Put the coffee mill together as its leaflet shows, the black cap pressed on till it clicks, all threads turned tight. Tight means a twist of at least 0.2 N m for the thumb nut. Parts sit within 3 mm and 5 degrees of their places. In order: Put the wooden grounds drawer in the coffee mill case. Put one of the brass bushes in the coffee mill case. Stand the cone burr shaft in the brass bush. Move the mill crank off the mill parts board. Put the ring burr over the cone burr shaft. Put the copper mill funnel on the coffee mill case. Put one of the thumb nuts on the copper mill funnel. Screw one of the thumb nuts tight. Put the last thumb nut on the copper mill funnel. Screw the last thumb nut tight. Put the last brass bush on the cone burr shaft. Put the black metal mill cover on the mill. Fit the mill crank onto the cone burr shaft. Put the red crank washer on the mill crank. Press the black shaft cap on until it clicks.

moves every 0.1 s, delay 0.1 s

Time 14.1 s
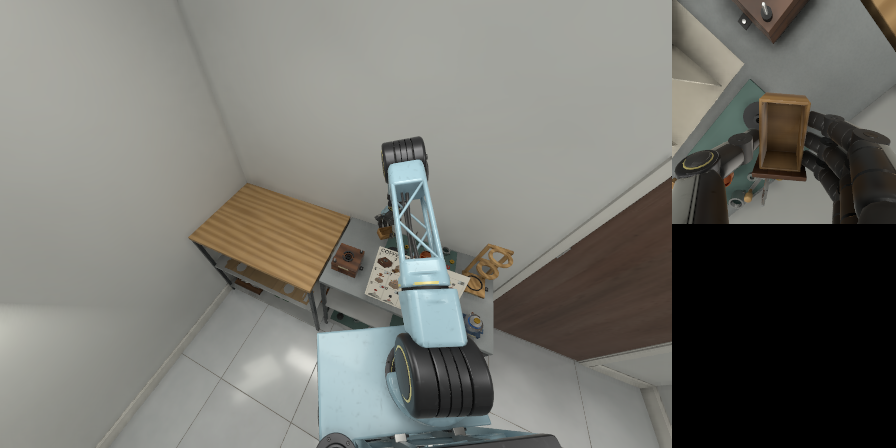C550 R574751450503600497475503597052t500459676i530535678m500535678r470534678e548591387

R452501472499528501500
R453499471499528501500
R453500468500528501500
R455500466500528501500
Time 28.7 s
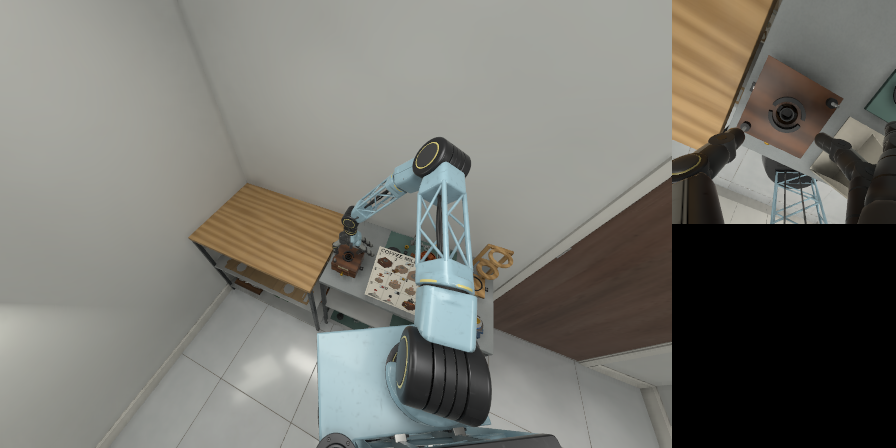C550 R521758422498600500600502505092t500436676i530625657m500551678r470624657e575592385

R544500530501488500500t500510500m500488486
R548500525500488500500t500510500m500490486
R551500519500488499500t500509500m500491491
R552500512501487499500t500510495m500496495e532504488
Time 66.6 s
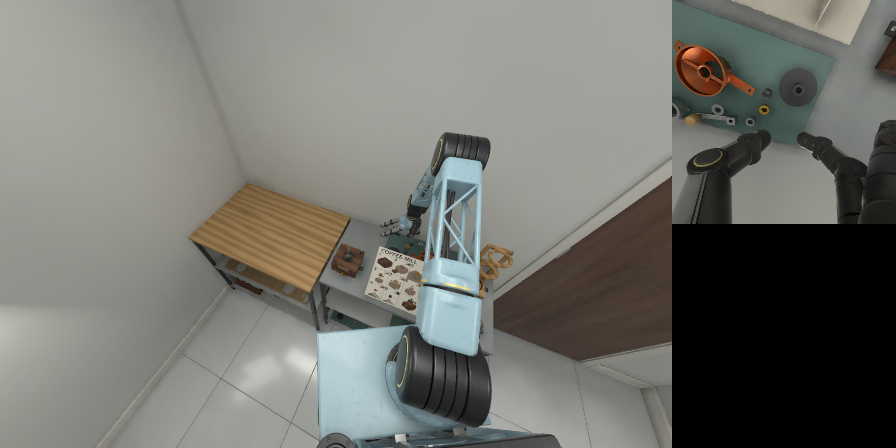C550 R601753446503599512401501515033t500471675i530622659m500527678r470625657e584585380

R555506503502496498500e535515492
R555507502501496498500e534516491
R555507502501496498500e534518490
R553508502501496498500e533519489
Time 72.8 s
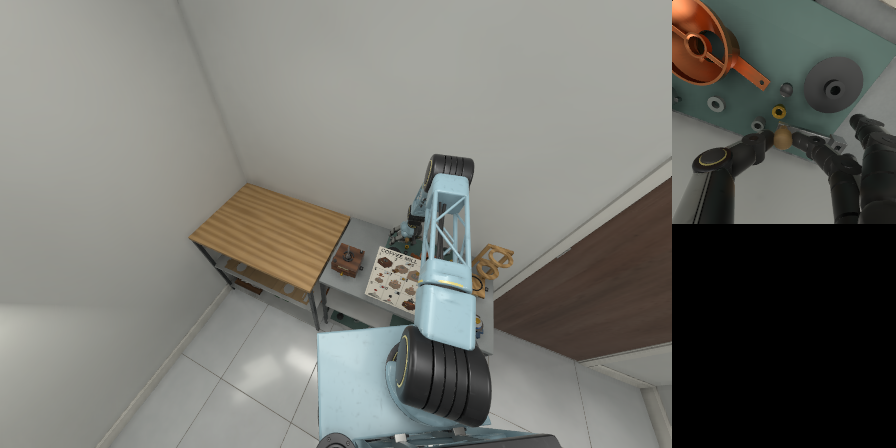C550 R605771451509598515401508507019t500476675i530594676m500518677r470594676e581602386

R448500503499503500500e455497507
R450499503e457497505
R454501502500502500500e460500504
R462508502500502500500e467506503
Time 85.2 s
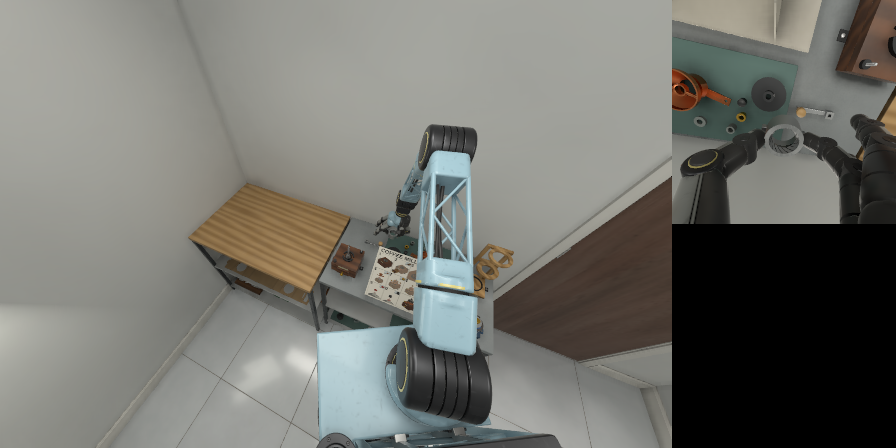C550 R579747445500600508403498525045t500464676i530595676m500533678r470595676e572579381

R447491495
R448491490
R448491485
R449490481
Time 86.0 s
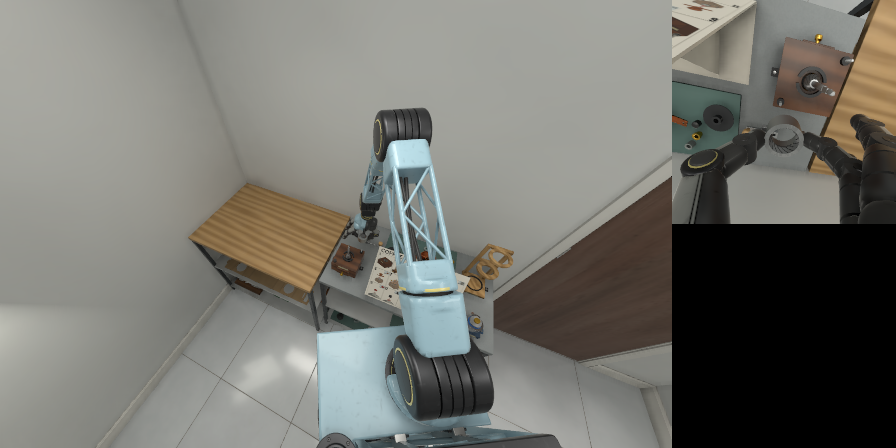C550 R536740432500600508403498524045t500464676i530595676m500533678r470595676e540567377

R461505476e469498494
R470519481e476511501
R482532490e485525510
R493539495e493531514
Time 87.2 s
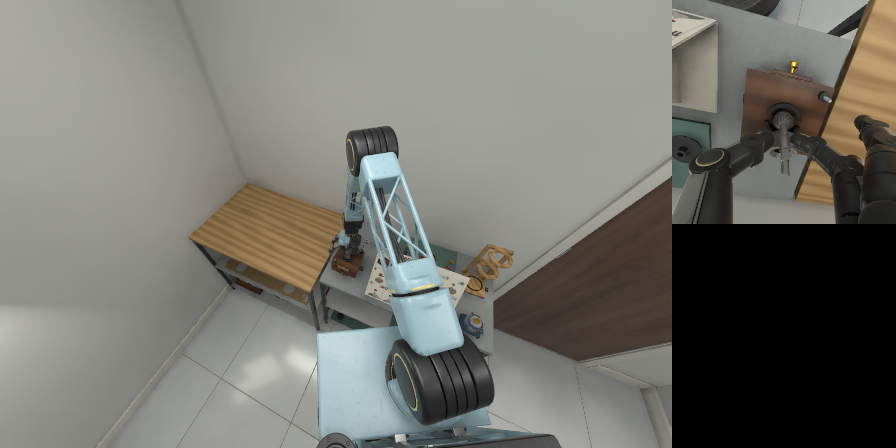C550 R520759422500600507403498524025t500474674i530606670m500522676r470607670e524580380

Rt500496501i500512491r500513490
Ri500508493
Ri500504496m500501500
R500500501499501500500t500496500i500505496m500504500
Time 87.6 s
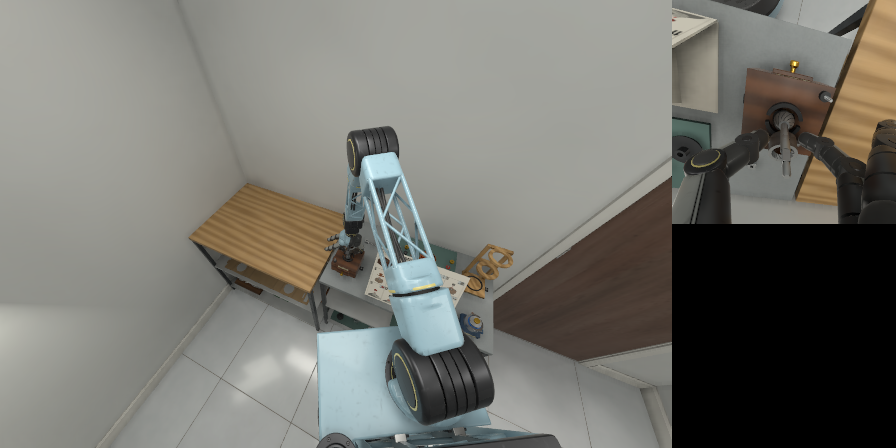C550 R520759422500600508403498524039t500468676i530620661m500530678r470624658e525580380

R501500503498502500500t500492500m500508500
R502500508496505501500t500489500m500510500
R503500513494509502500t500490500m500509500
R504500518492513502500
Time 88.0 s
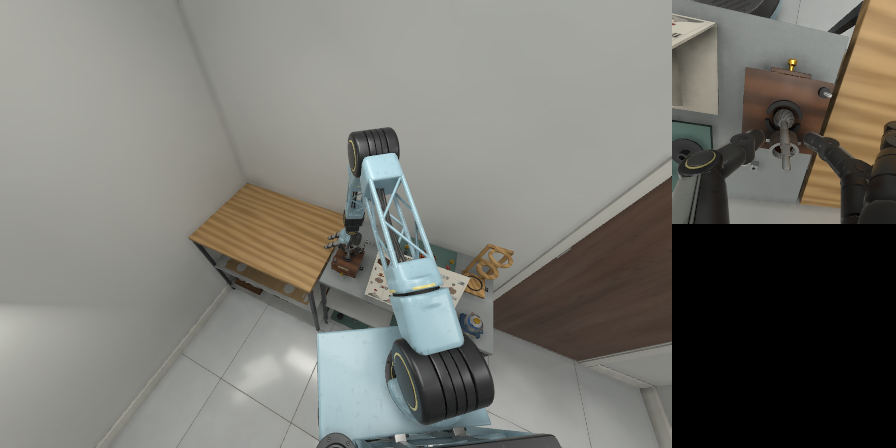C550 R521759425499600503405498530055t500460676i530625657m500538678r470625657e525581381

R505501520490514502500
R504501519489514502500
R504502517490513502500
R503505512493510502500
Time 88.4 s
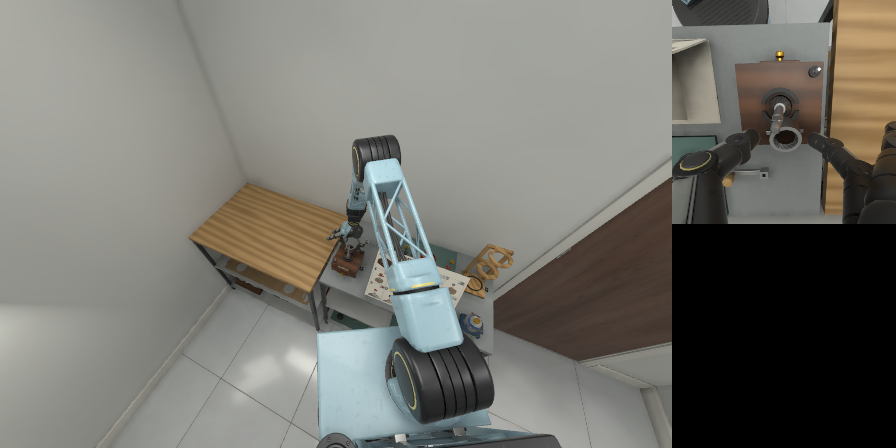C550 R522759432496599489413502549063t500455676i530625657m500542678r470625657e528588384

R502511506497505501500
R500514502499502501500
R500514499
R500511498
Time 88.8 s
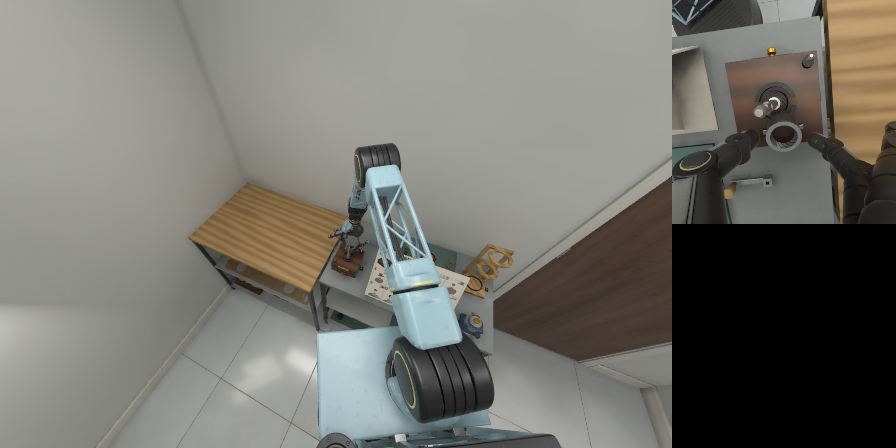C550 R523764434494599484417503555063t500455676i530625657m500542678r470625657e531595386

R500507498
hold
R500501500
hold
hold
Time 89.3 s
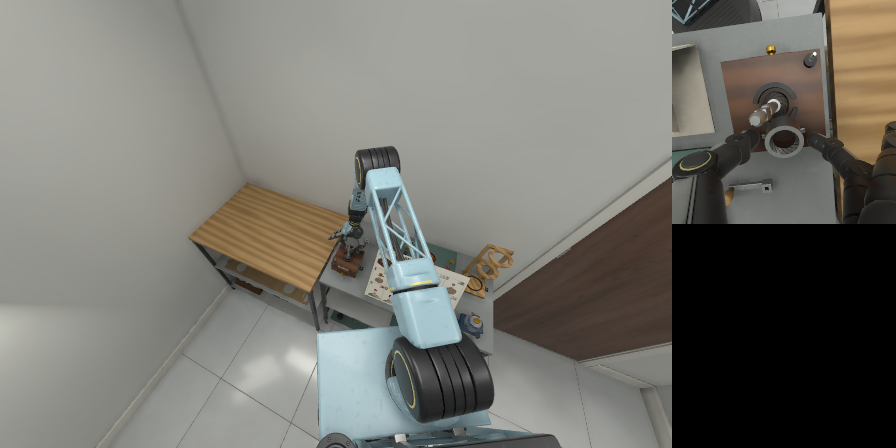C550 R523767434494599485416503555063t500455676i530625657m500542678r470625657e531598387

hold
hold
hold
R499499500
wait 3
R500501502495500501500
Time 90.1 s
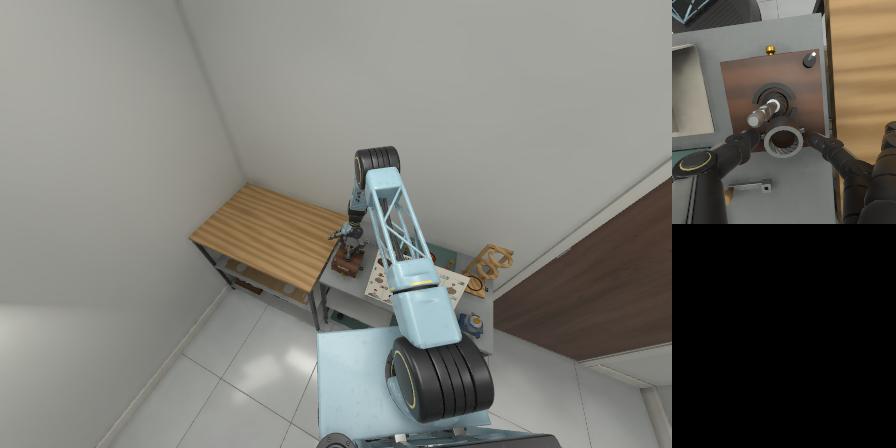C550 R522767434494599485416503555063t500455676i530625657m500542678r470625657e531598387

R500502504490500501500
R501502503492500501500
hold
hold
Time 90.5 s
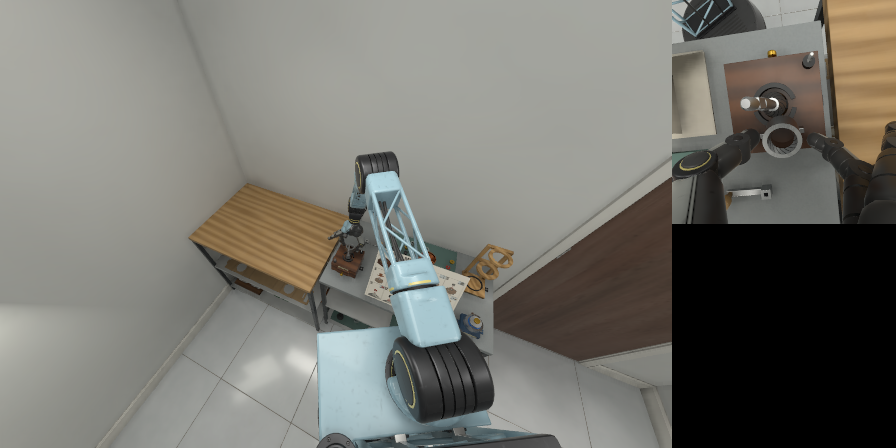C550 R522767434493597476416507554063t500455676i530625657m500542678r470625657e532603388

hold
Rt500502500m500498500
Rt500505500m500495500
R500500500t500508500m500491500
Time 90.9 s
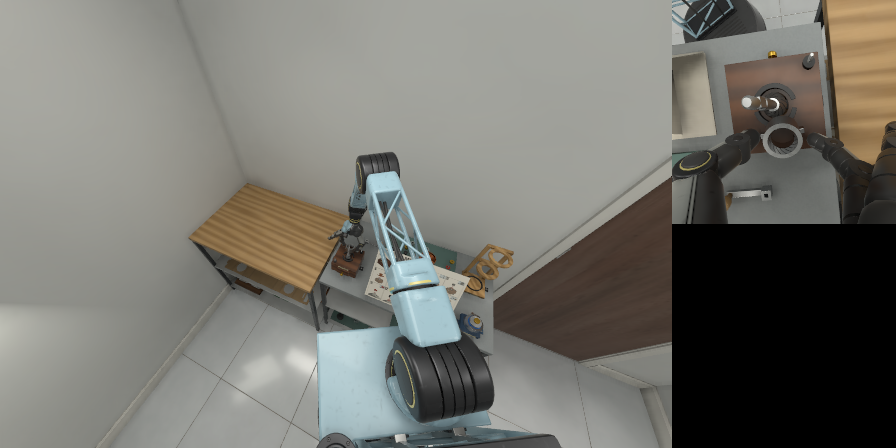C550 R523767434492597475416507554063t500455676i530625657m500542678r470625657e532603388

Rt500511500m500495500
Rt500505500m500495500
Rt500501500i500499500m500498500
Rt500502499i500497502m500491498r500498501
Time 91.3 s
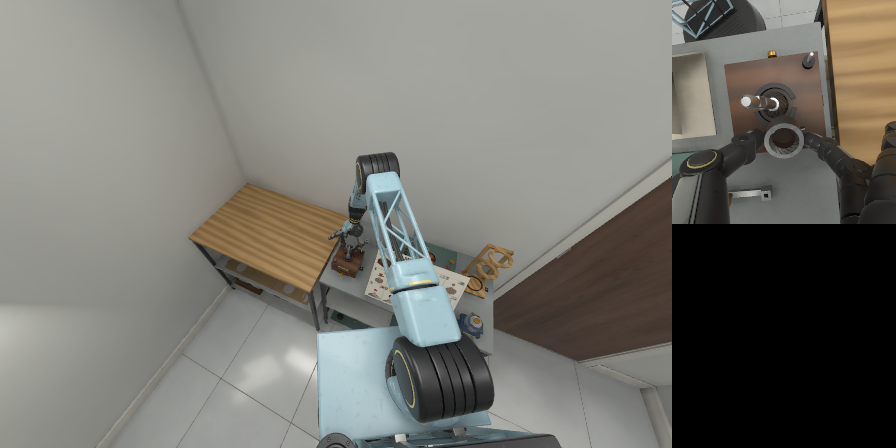C550 R522767435492597475416507554049t500463676i530625657m500535678r470625657e532603388

Rt500507498i500493506m500485496r500495505
Rt500510498i500492506m500482495r500493506
Rt500511498i500492506r500492506
Rt500512497i500492506m500483495r500492506
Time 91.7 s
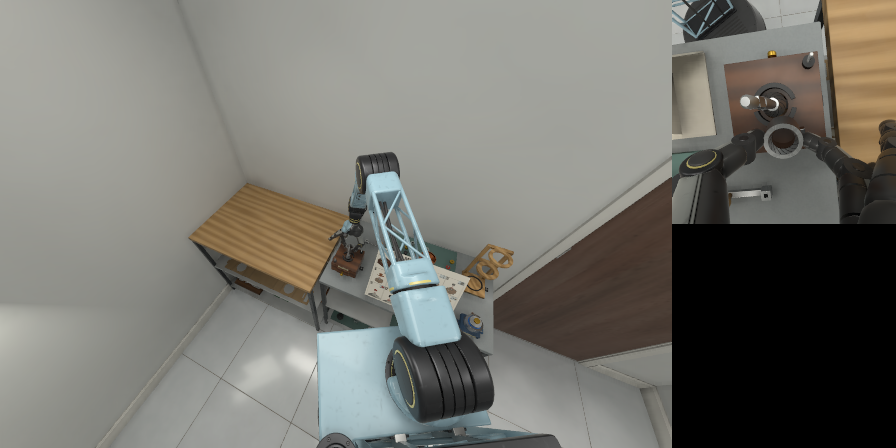C550 R522767435492597475416507554046t500463675i530619661m500533678r470620661e532603388

Ri500492505r500492506
Ri500492505m500482495r500492505
R500499500i500492505r500492505
R500496500i500492504r500492505
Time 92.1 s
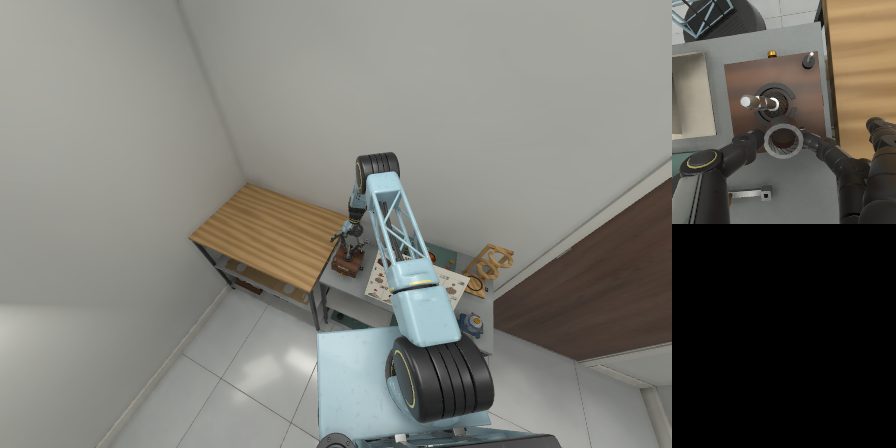C550 R522767435492597475416507554045t500464675i530609668m500533678r470610668e532603388

R500492500i500493504r500492505
R500481500502500500500i500493504r500493504
R500469499504500499500
R500455499506500498500i500494503e491453486
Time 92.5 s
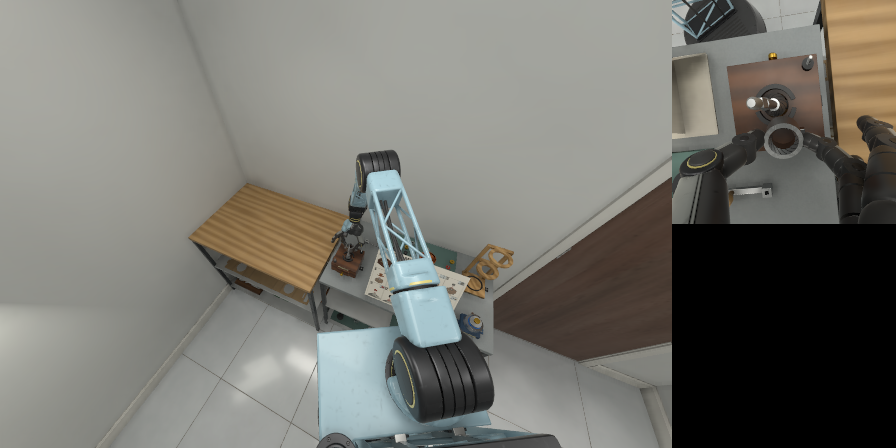C550 R522764434492597476416507554045t500464675i530600673m500533678r470601674e532599387

R500450498507501498500e490448482
R500450499508501498500r500498501
R500455497507500498500
R498465490506500498500
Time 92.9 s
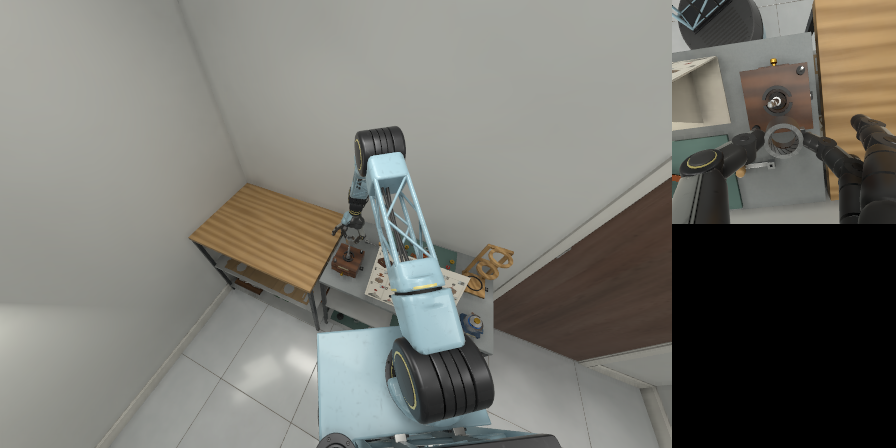C550 R523744434494599487417503556045t500464675i530595676m500533678r470599675e529578380

R496476481506501498500
R494490474506501498500
R494501473506500498500
R496517481504500499500
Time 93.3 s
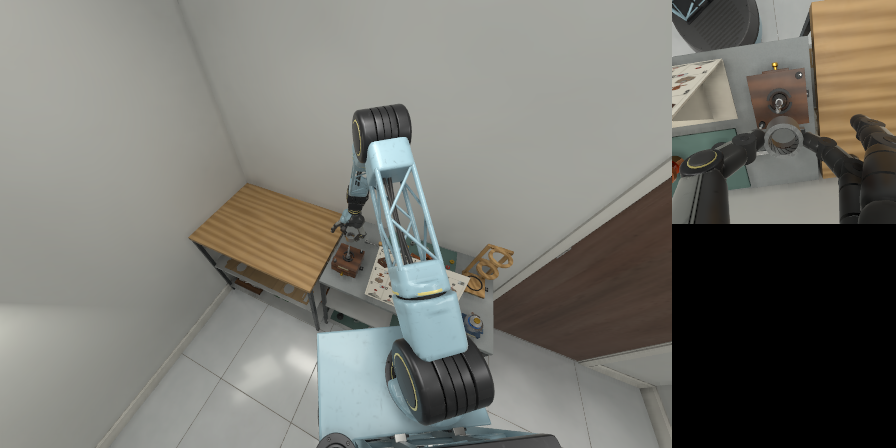C550 R521733428497600497418499557045t500464675i530595676m500533678r470597676e527563373

R497530491502500499500
R500541497
R500543500
R501537500
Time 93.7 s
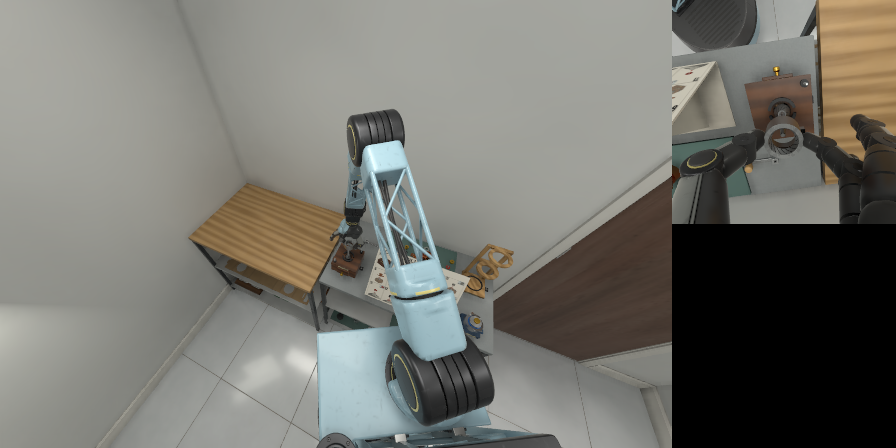C550 R520745422498600501418498557045t500464675i530595676m500533678r470597676e524569375

R500527500
R500516500
R500507500
hold
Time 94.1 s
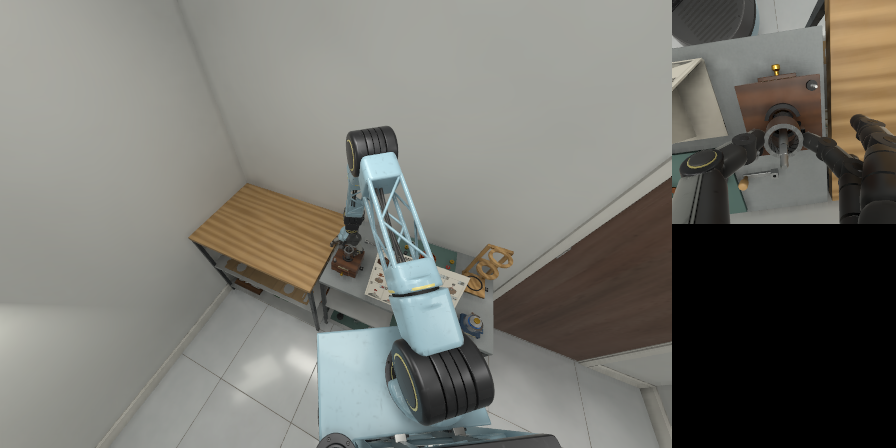C550 R520758422498600501418498557045t500464675i530595676m500533678r470597676e524580380

hold
R500499499
hold
hold
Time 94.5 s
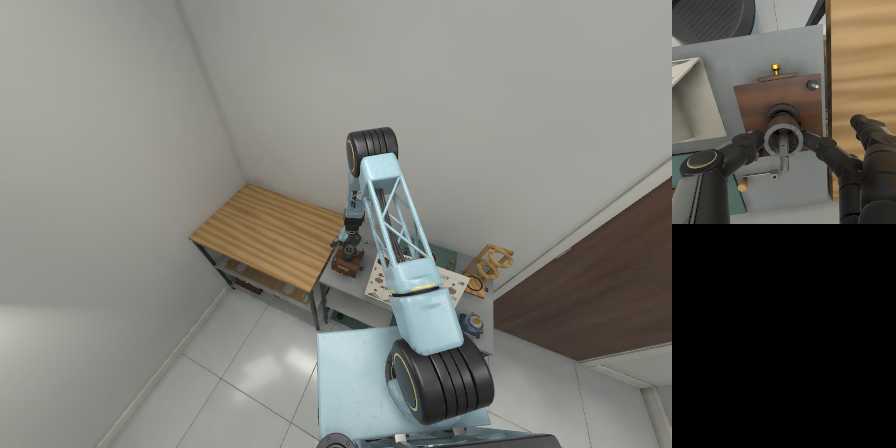C550 R520759422498600501418498557045t500464675i530595676m500533678r470597676e524581380

hold
hold
R500502500
R500506500
R500511499500499500500
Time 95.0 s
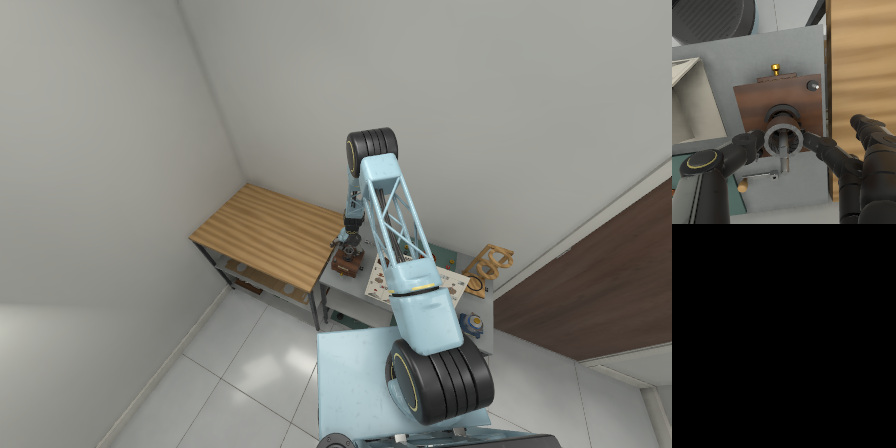C550 R520759422498600501418498557045t500464675i530595676m500533678r470597676e524581381

R500515499
R500515500500499500500
R500513500
R500509500
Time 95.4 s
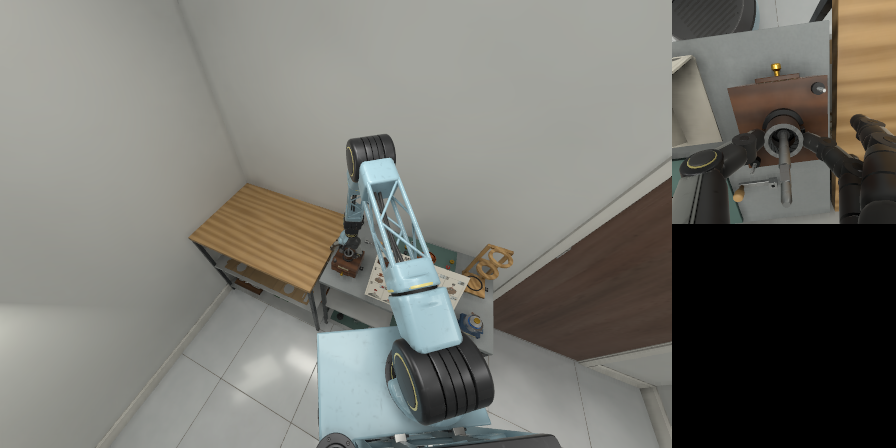C550 R520766422498600501417498555045t500464675i530595676m500533678r470597676e524586382

R500507499
R500504500
R500502500
hold
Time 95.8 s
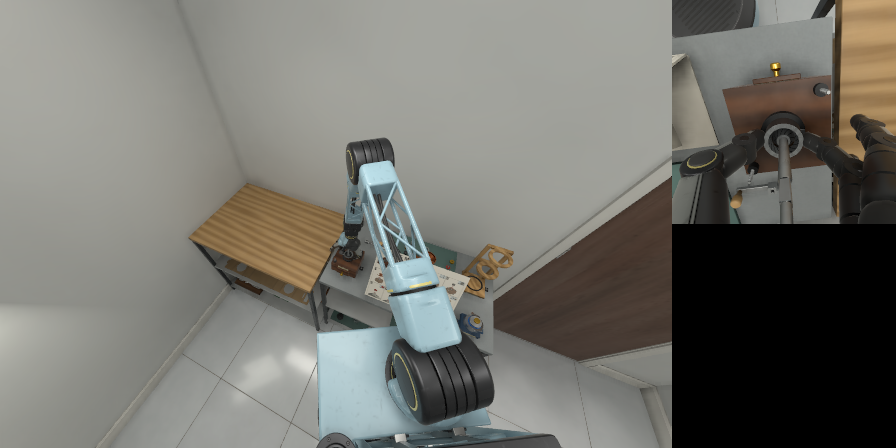C550 R520769422498600501417498555045t500464675i530595676m500533678r470597676e524590383

hold
Rt500506499m500491498
R500500500t500499500m500499500
Rm500501500
Rt500499500
Rm500501500
Rt500499500
Rt500495500i500502499m500505500r500502499
Rt500492500i500514493m500508500r500514492
Rt500494500i500520489m500506500r500517490
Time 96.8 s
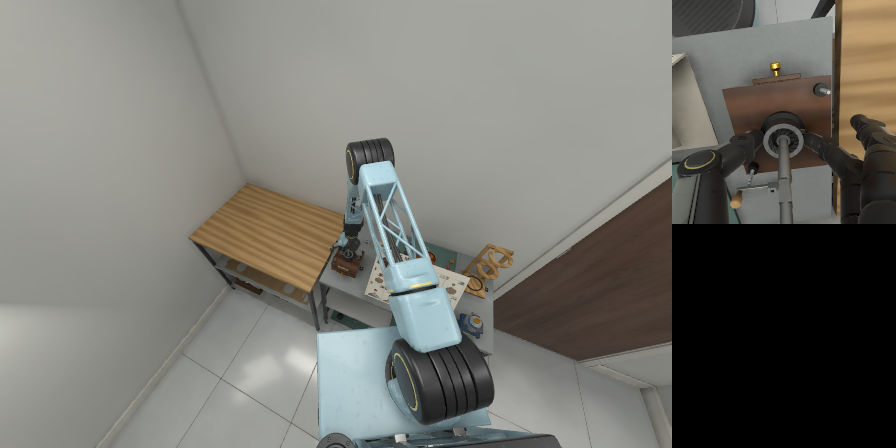C550 R520769422498600501417498555054t500460676i530596675m500537678r470598675e524590384

Rt500497500r500516490
Ri500515489r500512491
Ri500511491r500509493
Ri500509493
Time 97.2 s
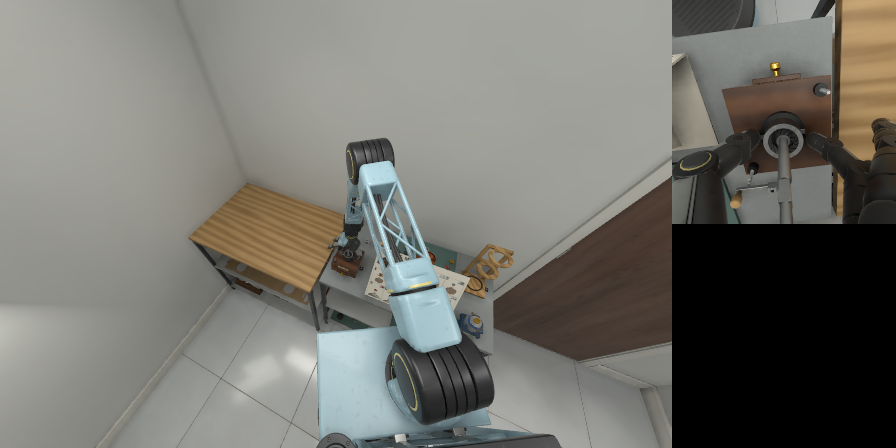C550 R520769422498600501417498555062t500456676i530617663m500541678r470617663e524590384

Ri500505496r500505496
Rr500505496
hold
hold
R501497500t500497500m500504500r500502498
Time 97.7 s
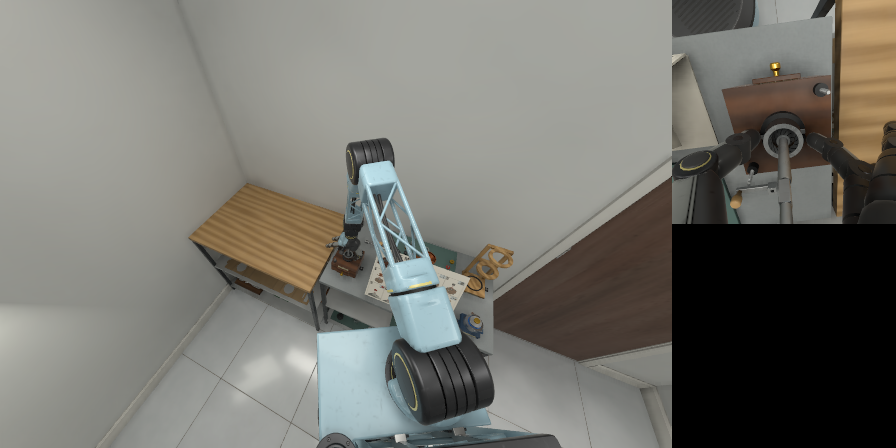C550 R520769422498600501417498555062t500456676i530624657m500541678r470623659e524590384

R501492500t500493500m500508500
R500482500t500490500m500511500r500503497
R500471500t500488500m500511500e499475491
R502462500t500488500m500511500e499466487
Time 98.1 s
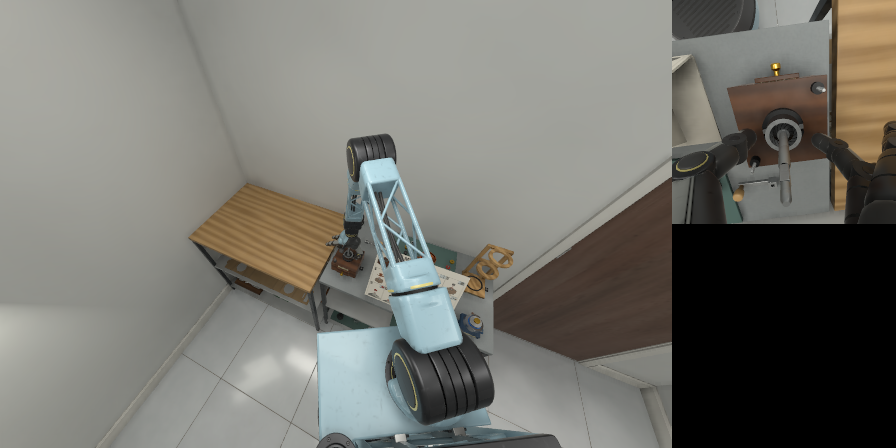C550 R520763422498600501417498555077t500449676i530624657m500550678r470622659e525586382

R505459503t500488500m500512500e502465486
R516464509t500490500e511472490
R528474517t500494500e519483496
R539488522500501500500e526497503
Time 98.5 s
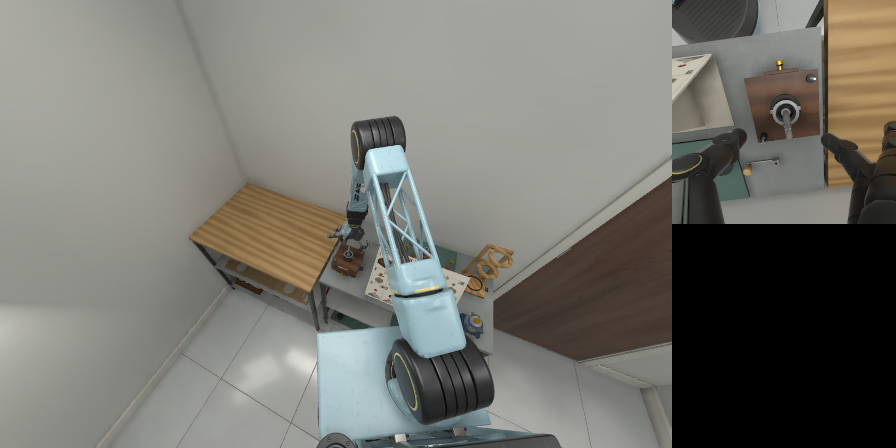C550 R525747425498600502417498555102t500436676i530624657m500562678r470622659e527573378

R544500526e530508508
R547506526500501500500e532514511
R548506525500502500500e533515510
R550507521e534514508
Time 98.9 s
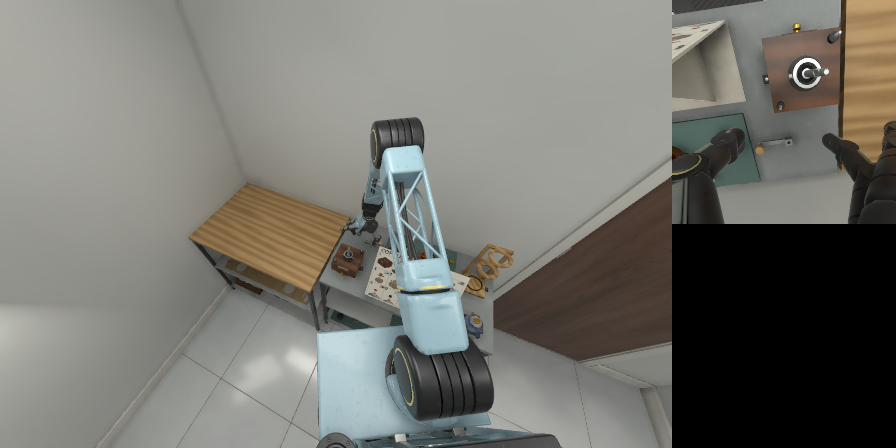C550 R543747436498600502418498557105t500435676i530624657m500563678r470622659e539574380

R551507516500501500500e535514507
R553507510500501500500e536512505
R554506503500502500500
R554507495
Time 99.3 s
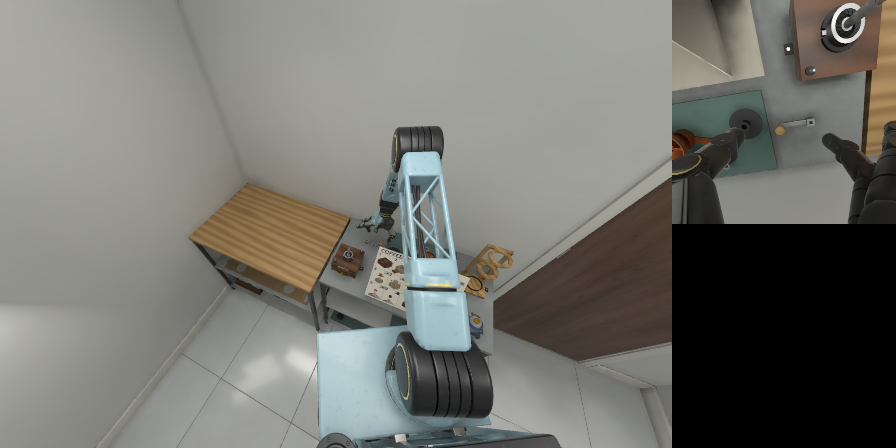C550 R565750442498600501419498558105t500435676i530624657m500563678r470622659e554580383

R553506490501501500500
R552506486501502500500
R551506484
R551506483500501500500
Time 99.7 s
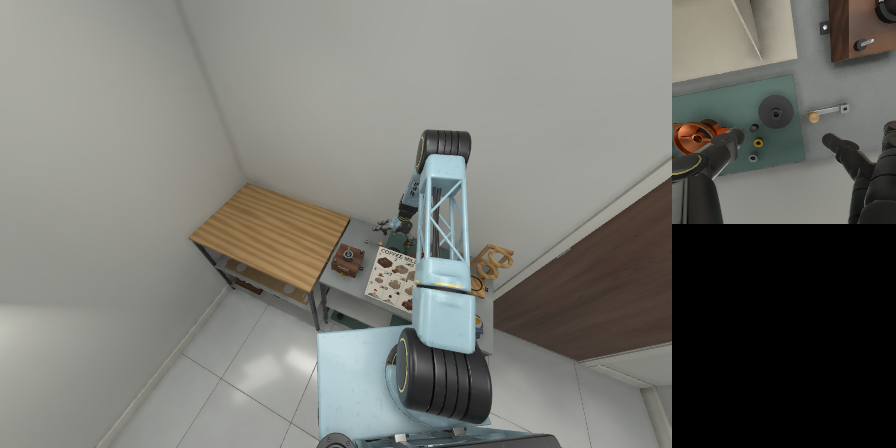C550 R588753437498600501420498560105t500435676i530624657m500563678r470622659e571582382

R552506483500501499500
R552506484500502499500e533506492
R551506484e534507491
R551506484500501500500e534507490
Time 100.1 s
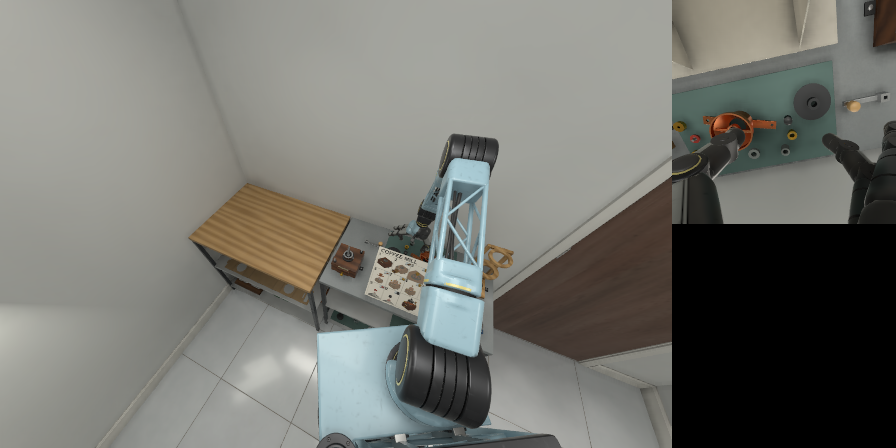C550 R610755431499600501421498562105t500435676i530624657m500563678r470622659e587584379

R550507484500501500500
R544510485500502500500
R537513488
R523519492
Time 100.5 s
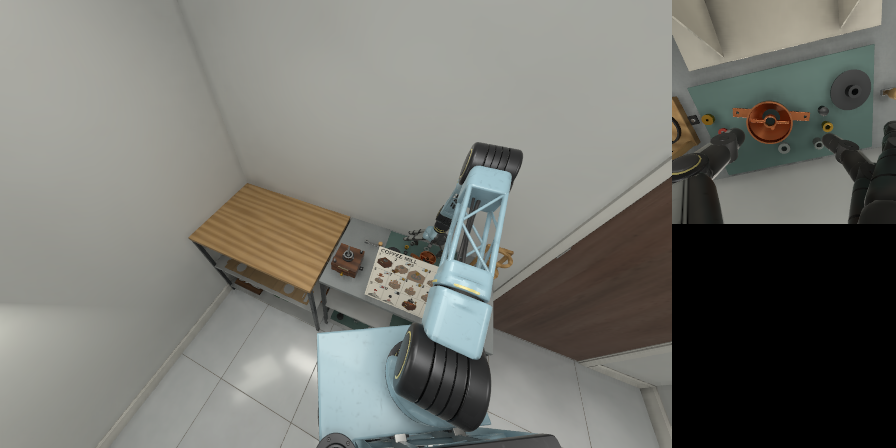C550 R630759424498600501422498563105t500435676i530624657m500563678r470622659e601588375

R510521497
R502516499
R500507500
R500502500
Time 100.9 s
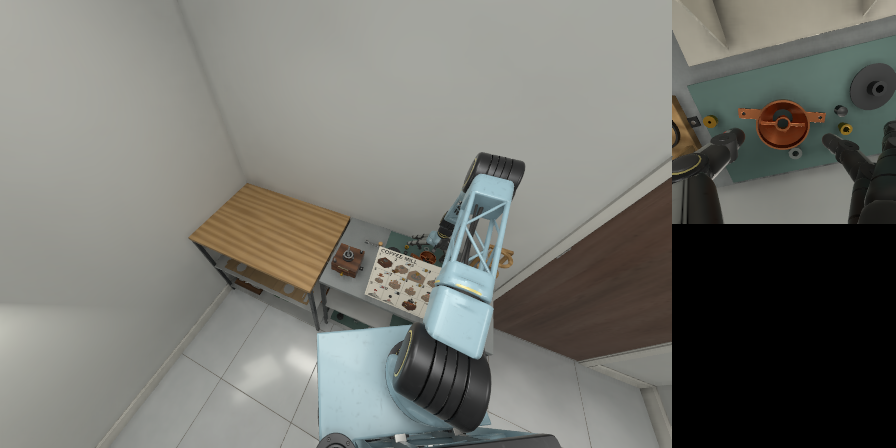C550 R635767423498600501422498563105t500435676i530624657m500563678r470622659e607595374

hold
hold
hold
hold
R500502499500501500500
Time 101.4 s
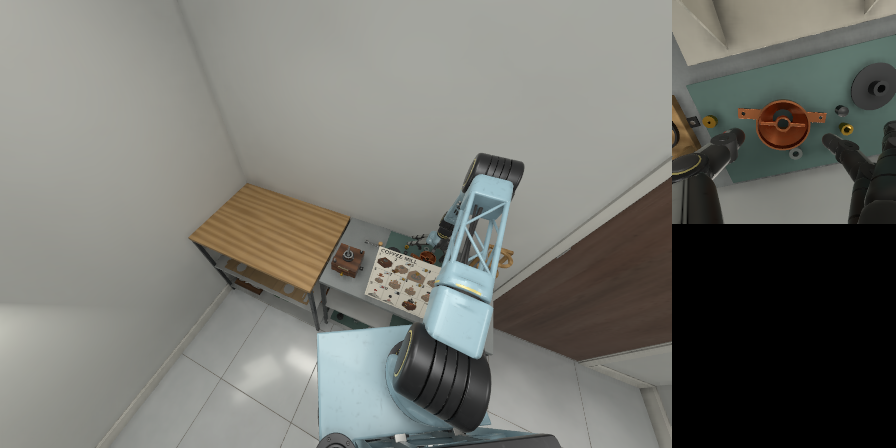C550 R635767423498600501422498563105t500435676i530624657m500563678r470622659e607596374

R499505500
R499512500
R499517500500501500500
R499519499
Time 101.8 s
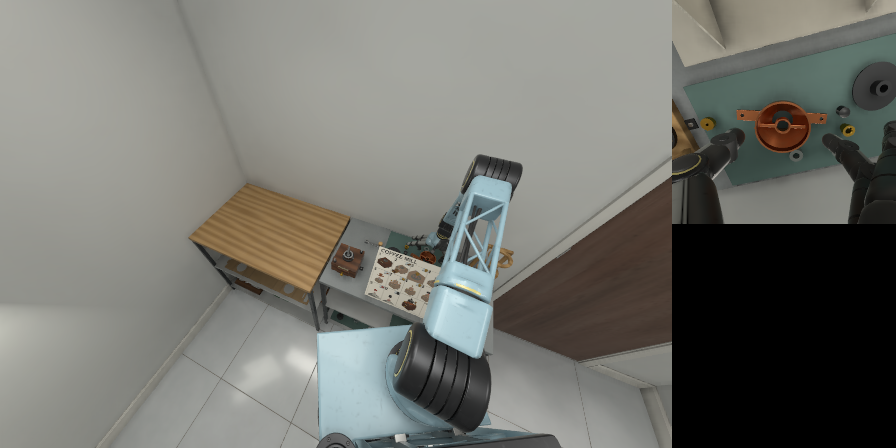C550 R635769423498600501423498564105t500435676i530624657m500563678r470622659e607598375

R500518500
R500512500
R500506499
hold
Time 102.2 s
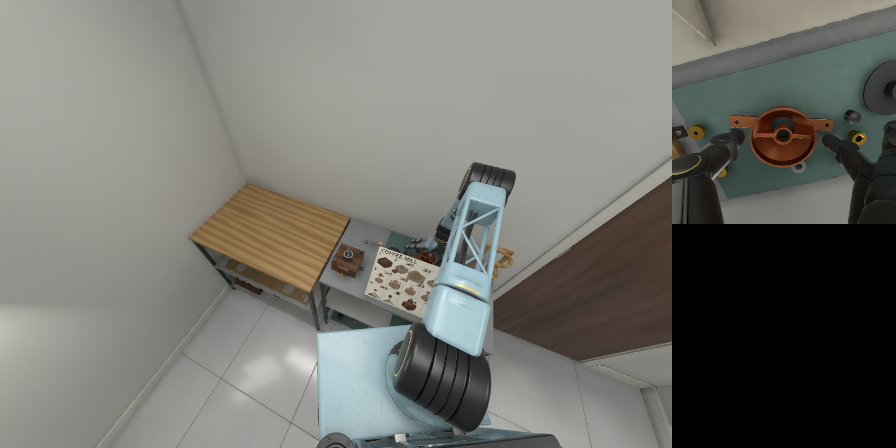C550 R634777422498600501424498564105t500435676i530624657m500563678r470622659e608605376

hold
hold
Rt500507500m500496500r500502498
Rt500509500m500493500
Rm500490500
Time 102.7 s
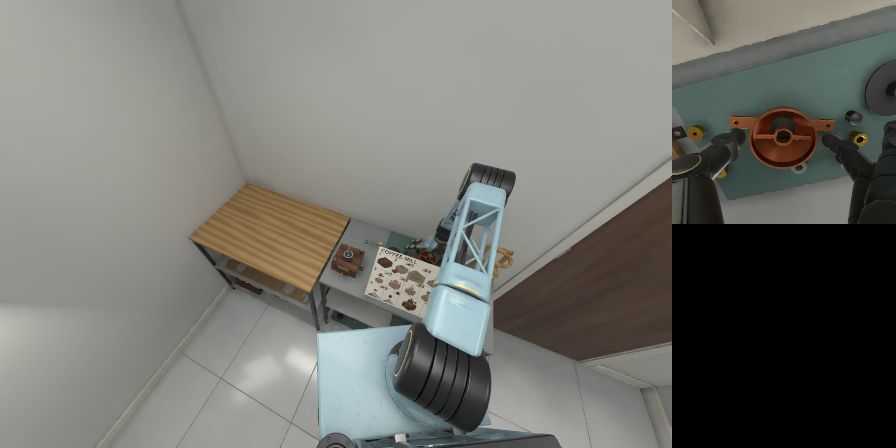C550 R635777423498600501424498564100t500438676i530624657m500561678r470622659e608605376

Rt500508500m500490500
Rt500506500m500495500
Rt500495500m500499500
Rt500501500i500497502m500489499r500502498
Rt500509500i500493506m500478498r500498502
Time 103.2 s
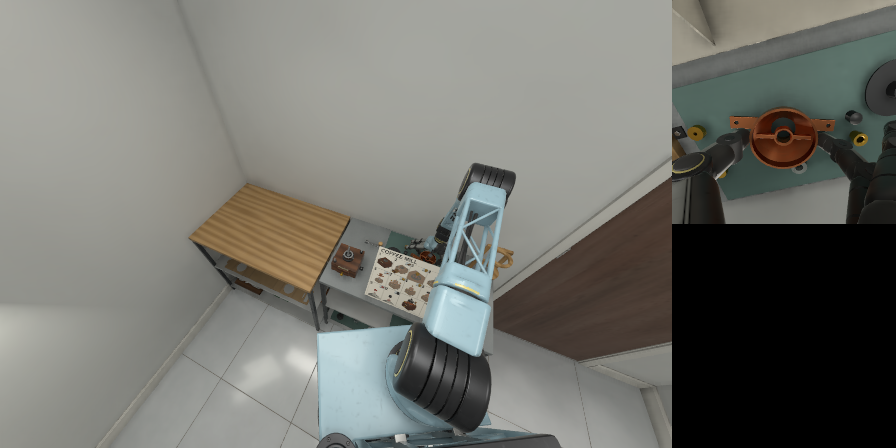C550 R635777423498600501424498564087t500443676i530624657m500554678r470621660e608605376

R500500500t500516500i500492506m500471496r500494505
Rt500516499i500492506m500474496r500492506
Rt500520498i500492506m500471495r500492506
Ri500492505m500472495r500493505
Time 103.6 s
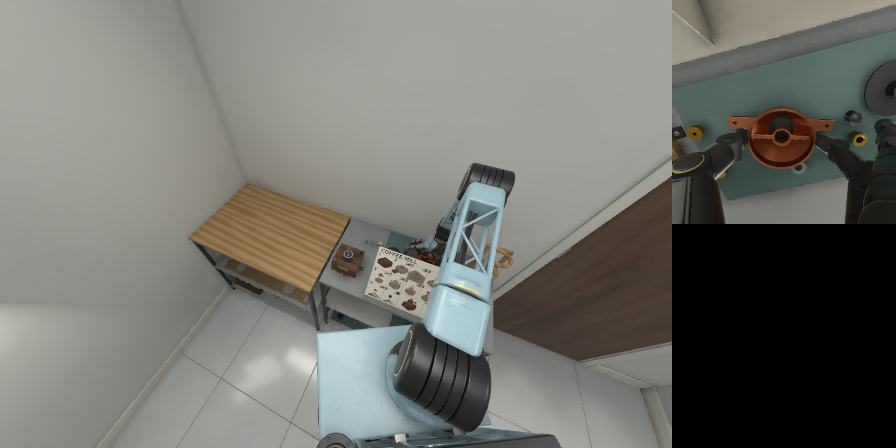C550 R635777423498600501424498564084t500442676i530616664m500550678r470616664e608605376

R500500500t500518499i500492505m500473496r500493505
Rt500517499i500492505m500474496r500494504
Rt500516499i500492505m500475496r500497502
R500498500t500515499i500492505m500476496
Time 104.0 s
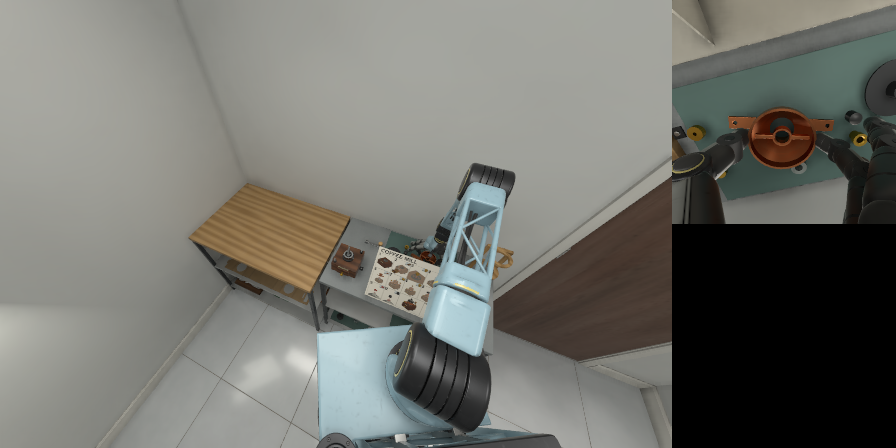C550 R635777423498600501424498564084t500443676i530607670m500550678r470608671e608605376

R500496500i500491504r500499500
R500487500500499500500i500493503
R500474500500496500500m500476497r500498501
R499461500500494500500r500496502
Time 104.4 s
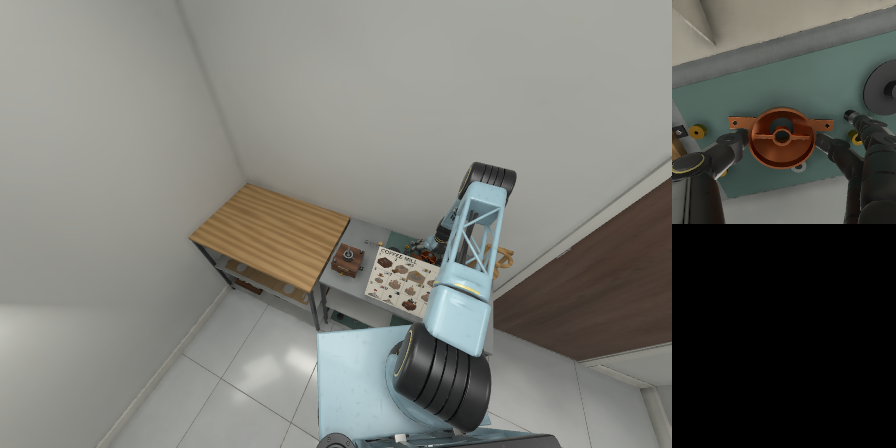C550 R635775422498600501423498564084t500443676i530596675m500550678r470605672e608603375

R499451500500492500500r500495503
R498446500500490500500e491455490
R497445500499490500500e489456489
R490447502499489500500
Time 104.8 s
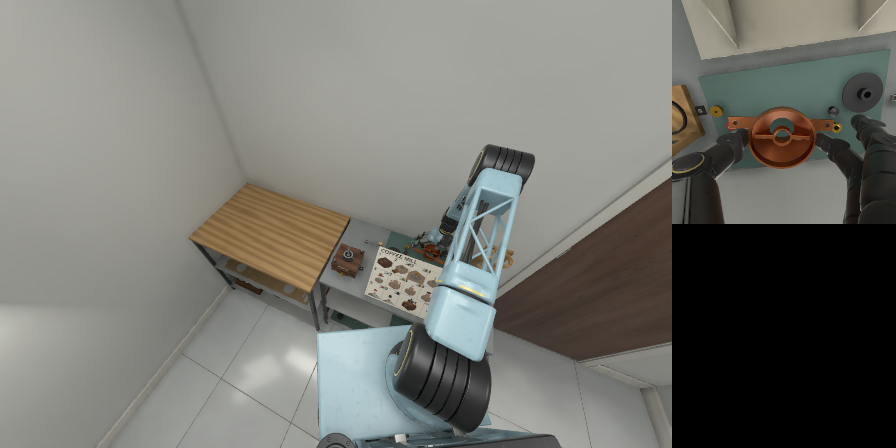C550 R634756423499600502416498555084t500443676i530595676m500550678r470601674e606586372

R483449504499488500500t500517499m500473496
R474454506500488500500t500518499m500471495
R465462508500487500500t500519499m500470495
R457471509499487500500
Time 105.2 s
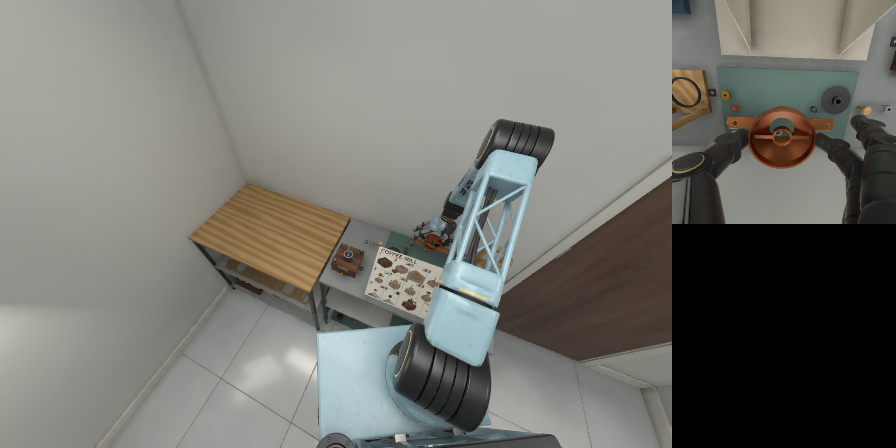C550 R627734424499600502408498539084t500443676i530595676m500550678r470600675e600568366

R451480511499487501500t500520498
R449488512499488501500
R448494511499489500500
R447497509500490500500e468496509
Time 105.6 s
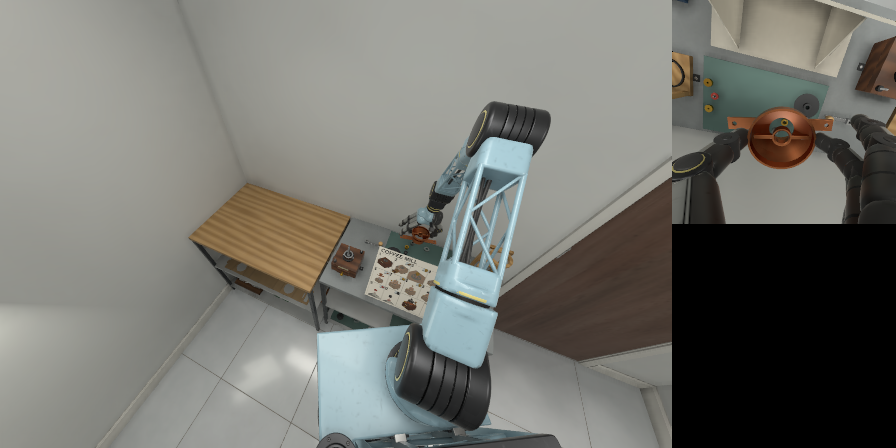C550 R608725428498600501402498521084t500443676i530595676m500550678r470600675e590560366

R446499508500491500500
R446499505500491500500
R446499503500490501500
R446499500500490501500
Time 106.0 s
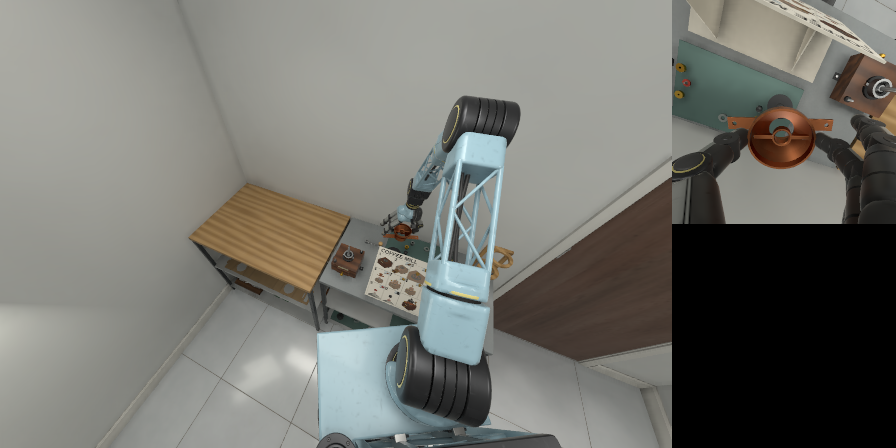C550 R585725432498600500400498507084t500443676i530595676m500550678r470600675e576558369

R446499498500490500500
R446499495500490500500
R446499493500490500500
R448499490500490501500
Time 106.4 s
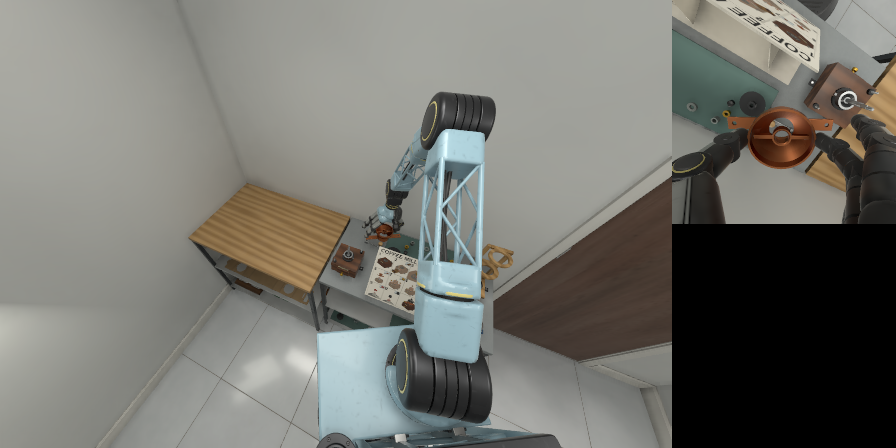C550 R561725431498600500400498492084t500443676i530595676m500550678r470600675e564557370

R448499488500490501500e468496499
R448499488500491500500e466496499
R448499489500491500500e468497498
R453500490500491500500
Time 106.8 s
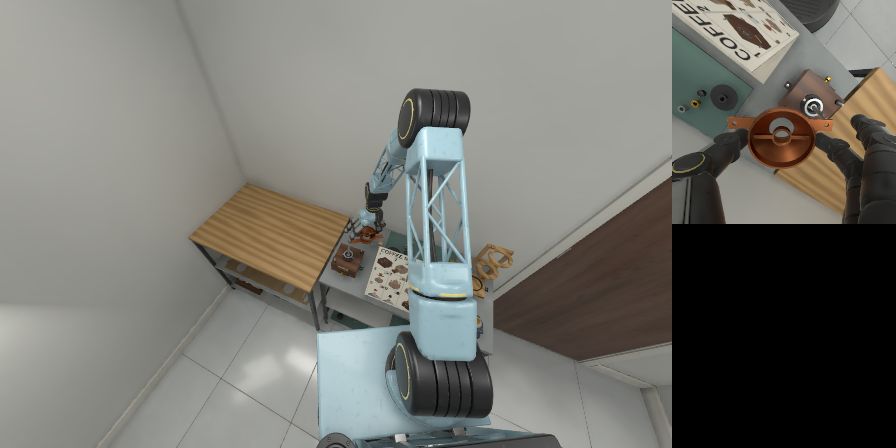C550 R539725426498600500403498477084t500443676i530595676m500550678r470600675e550555370

R460501491500491500500
R471507493500493501500
R484519496500496501500
R494527499
